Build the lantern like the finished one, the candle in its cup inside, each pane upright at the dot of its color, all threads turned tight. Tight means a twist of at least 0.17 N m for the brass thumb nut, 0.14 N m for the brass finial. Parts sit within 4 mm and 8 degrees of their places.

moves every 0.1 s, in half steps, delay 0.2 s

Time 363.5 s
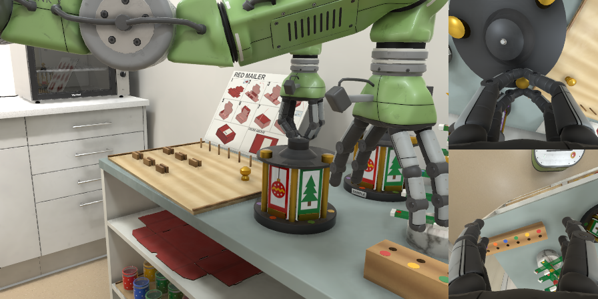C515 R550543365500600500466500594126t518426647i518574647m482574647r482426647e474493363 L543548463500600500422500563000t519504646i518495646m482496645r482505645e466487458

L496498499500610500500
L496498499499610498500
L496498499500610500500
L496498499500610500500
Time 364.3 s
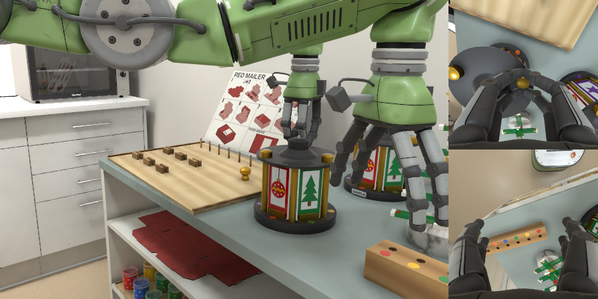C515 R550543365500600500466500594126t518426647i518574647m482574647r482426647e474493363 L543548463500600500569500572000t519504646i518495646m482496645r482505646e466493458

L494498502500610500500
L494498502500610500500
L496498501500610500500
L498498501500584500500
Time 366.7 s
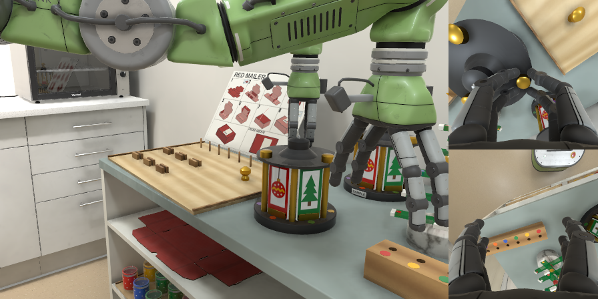C515 R550543365500600500466500594126t518426647i518574647m482574647r482426647e474493363 L543548462499600500513500599011t519514647i518486647m482486647r482514646e466489458

L496498501499394498500
L496500501500392500500
L498498501500392500500
L498498501500392500500
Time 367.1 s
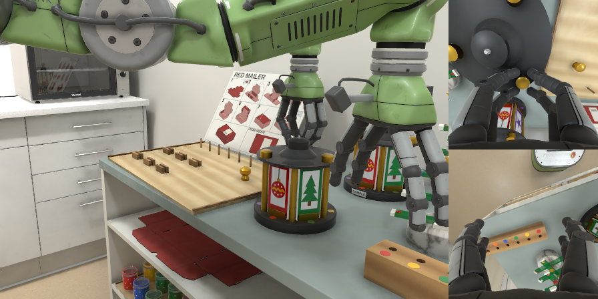C515 R550543365500600500466500594126t518426647i518574647m482574647r482426647e474493363 L543548463500600500429500571011t519514647i518486647m482486647r482514646e465486458

L498498501500392500500
L496498501500392500500
L496498501500392500500
L496498501500394500500
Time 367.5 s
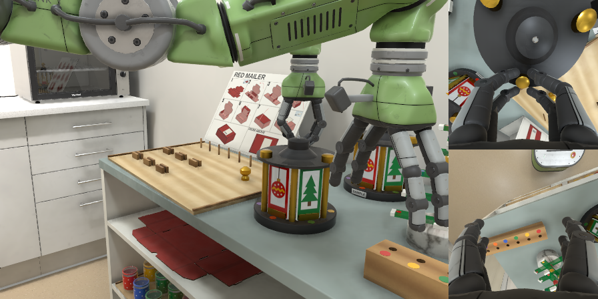C515 R550543365500600500466500594126t518426647i518574647m482574647r482426647e474493363 L543548463500600500400500497011t519514647i518486647m482486647r482514646e466482458

L498498501500394500500
L496500501500392500500
L497498499502392499500
L496498499502392499500
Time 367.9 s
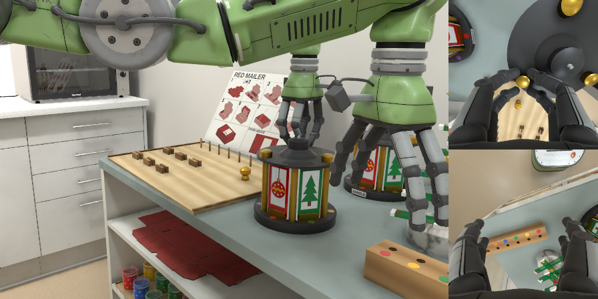C515 R550543365500600500466500594126t518426647i518574647m482574647r482426647e474493363 L543548463500600500433500426011t519514647i518486647m482486647r482514646e466477458

L498498501499394498500
L498498501499392498500
L496498501500416500500
L496498501500460500500
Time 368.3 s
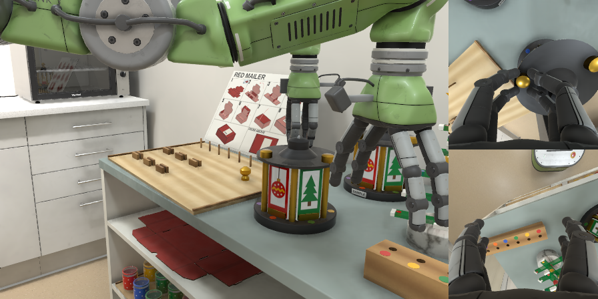C515 R550543365500600500466500594126t518426647i518574647m482574647r482426647e474493363 L543548463500600500508500400011t519514647i518486647m482486647r482514646e466477458

hold
hold
Lt500497500i500503500m500503500r500498500
Lt500495500i500505500m500505500r500496500
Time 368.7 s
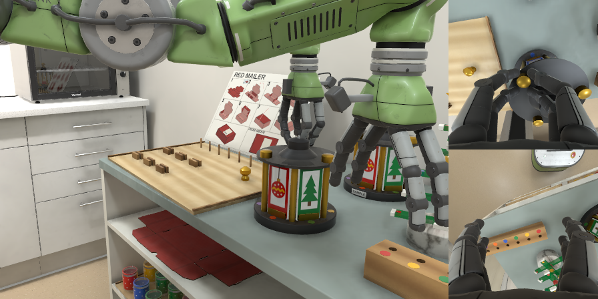C515 R550543365500600500466500594126t518426647i518574647m482574647r482426647e474493363 L543548463500600500545500411011t519514647i518486647m482486647r482514646e466477458

Lt500495500m500505500
Lt500495500i500505500m500505500r500496500
Lt500495500i500505500m500505500r500496500
Lt500495500i500505500m500505500r500496500
Lr500496501
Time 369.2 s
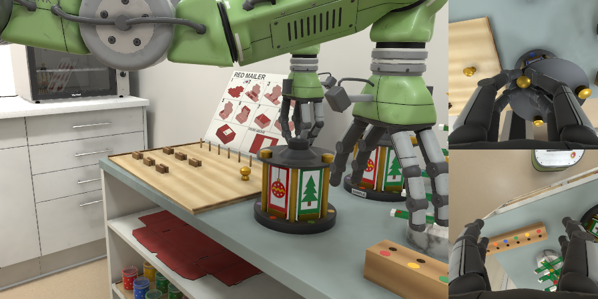C515 R550543365500600500466500594126t518426647i518574647m482574647r482426647e474493363 L543548463500600500545500410002t519509647i518491647m482491647r482511646e466477458

Li500503499m500502499r500499500
Lt500490495i500513494m500512494r500489495
Lt499487493i500518491m500517491r500484492
L496500501500508500500t499484491i500523488m500522488r500479489
L498500501500546500500t499479488i500530481m500528482r500472483
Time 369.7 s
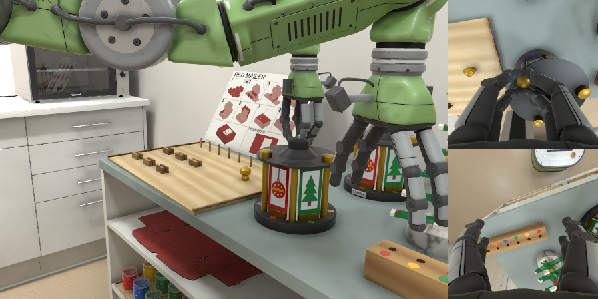C515 R550543365500600500466500594126t518426647i518574647m482574647r482426647e474493363 L543548463500600500545500410000t519506648i518493647m482495647r482507647e466477458

L496498499500586500500i500530482m500528483
L496498499500606500500t500479487i500531480m500529481r500471482
L496498499500610500500t500477486i500535477m500532479r500468479
L496498499500610500500t500475484i500538474m500535475r500465476
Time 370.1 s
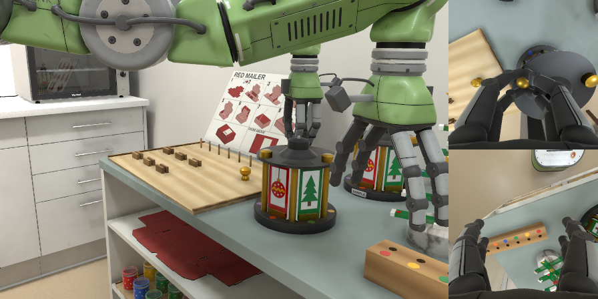C515 R550543365500600500466500594126t518426647i518574647m482574647r482426647e474493363 L543548463500600500513500401000t519504646i518494647m482497646r482506646e466478458

L496498499500610500500t499474483i500539472m500536473r500463474
L496498499500608500500
L496498501500610500500
L496498501500610500500r500464474
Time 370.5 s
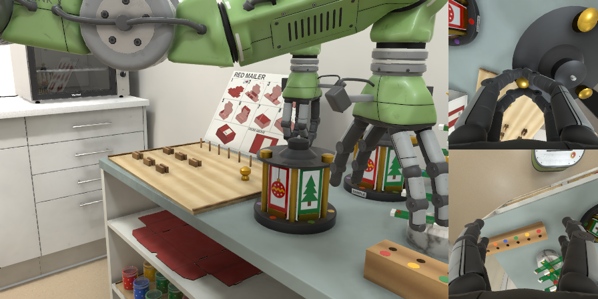C515 R550543365500600500466500594126t518426647i518574647m482574647r482426647e474493363 L543548463500600500436500424000t519503646i518494647m482497646r482506646e465481458

L496498501500610500500
L496498501500610500500
L496498501500608500500
L496498501500608500500
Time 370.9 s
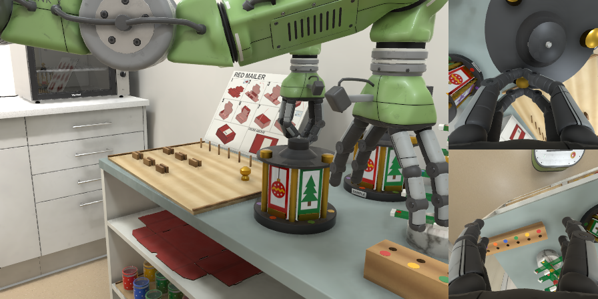C515 R550543365500600500466500594126t518426647i518574647m482574647r482426647e474493363 L543548463500600500400500496000t519503646i518494647m482497646r482506646e465485458

L496498501500610500500
L496498499500610500500
L497498499500610500500
L497498499500610500500
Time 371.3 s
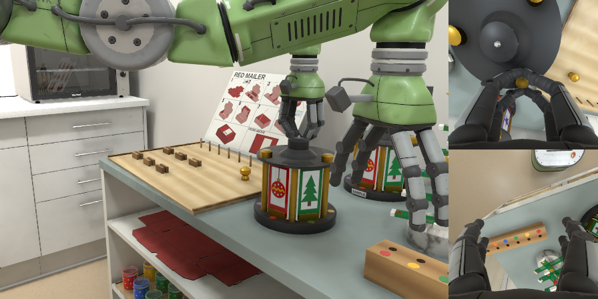C515 R550543365500600500466500594126t518426647i518574647m482574647r482426647e474493363 L543548463500600500429500570000t519503646i518494647m482497646r482506646e465488458

L496498499500610500500
L496498499500610500500
L496498499500610500500
L496498499500610500500
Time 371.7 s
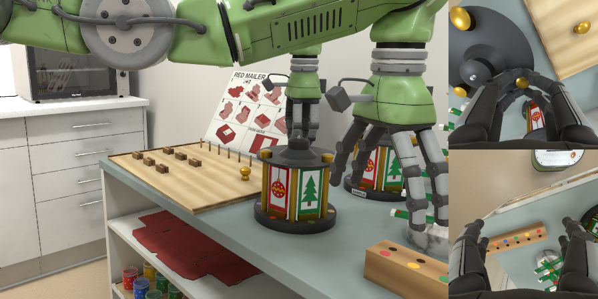C515 R550543365500600500466500594126t518426647i518574647m482574647r482426647e474493363 L543548463500600500493500600000t518503646i518494647m482497646r482506646e466491458

L496498499500610500500
L496498499500610500500
L496498499500610500500
L496498501500608500500
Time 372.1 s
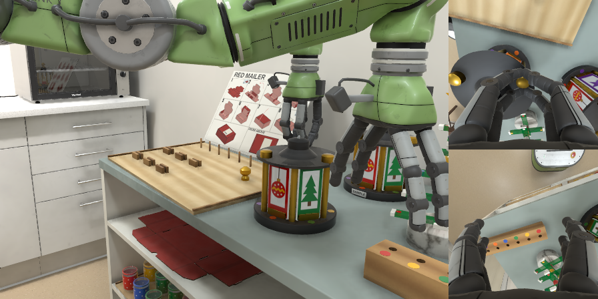C515 R550543365500600500466500594126t518426647i518574647m482574647r482426647e474493363 L543548463500600500576500565000t518503646i518494647m482497646r482506646e466494458

L496498501500608500500
L496498501500610500500
L496498501499602498500
L496498501499564498500
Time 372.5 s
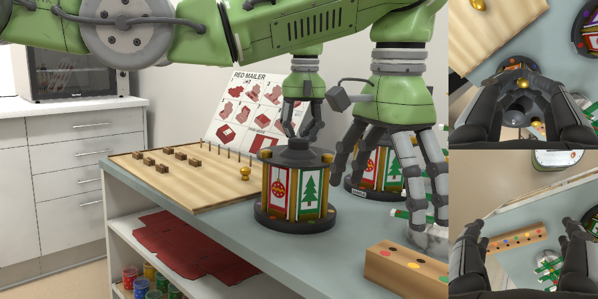C515 R550543365500600500466500594126t518426647i518574647m482574647r482426647e474493363 L543548463499600500599501488000t519503646i518494647m482497646r482506646e467496458

L496498501500524500500t500476485i500536475m500533477r500466477
L497498499t500481489i500530482m500526484r500473484
hold
hold
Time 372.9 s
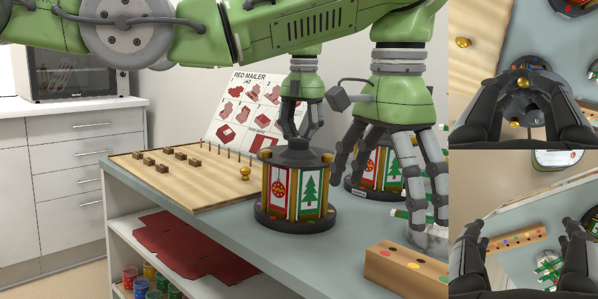C515 R550543365500600500466500594126t518426647i518574647m482574647r482426647e474493363 L543548463500600500582500442000t519503646i518494647m482497646r482506646e467498458

Lm500527483
L498498501500494500500t499484490i500526484m500523485r500476486
L498498501500482500500t499497496i500510493m500508494r500491494
L497498499500456500500t499512500i500492499m500489500r500508500
L497498499499422498500t500517501i500484500m500482501r500515501
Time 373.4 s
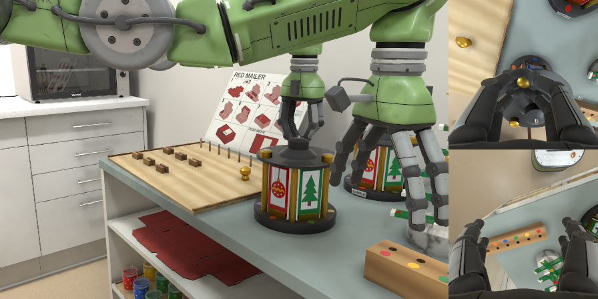C515 R550543365500600500466500594126t518426647i518574647m482574647r482426647e474493363 L543548463500600500583500444000t519504646i518494647m482497646r482506646e467498458

L498498501499400498500
L496498501500392500500t500509501m500489501r500510501
L496498501500392500500
L496500501500392500500
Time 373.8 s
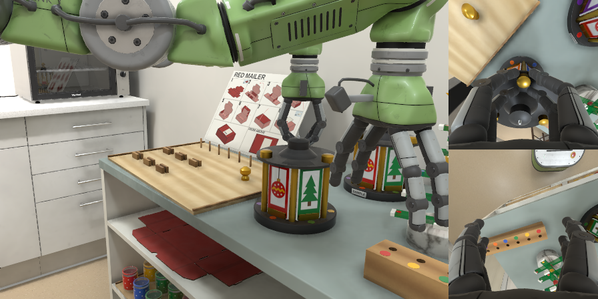C515 R550543365500600500466500594126t518426647i518574647m482574647r482426647e474493363 L543548462500600500600500493020t519519647i518483646m482483646r482517647e466496458

L498498501500392500500
L498498501500392500500
L499498498500390500500
L499500496500390500500
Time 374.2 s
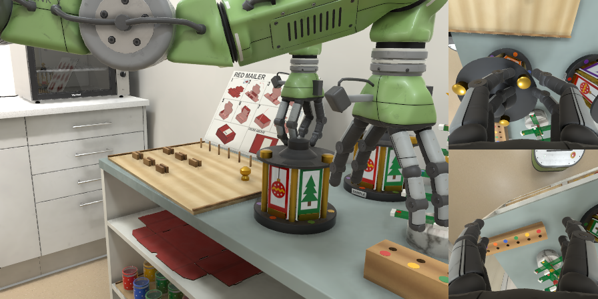C515 R550543365500600500466500594126t518426647i518574647m482574647r482426647e474493363 L543548463500600500574500568028t518522647i518478647m482480646r482521647e466493458

L499498498500392500500
L498498501500392500500
L501498502500392500500e505488503
L499500504500390500500
